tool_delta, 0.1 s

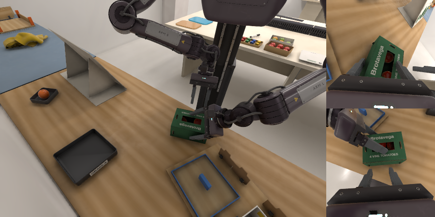R 167 486 551, -15 85 -51, -96 0 28, 47. L 132 515 442, -62 70 36, 5 -42 91, 91. Base. Camera 1373, 1 69 72, 100 -2 0

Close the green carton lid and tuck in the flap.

L499499501501500500499 B500500500
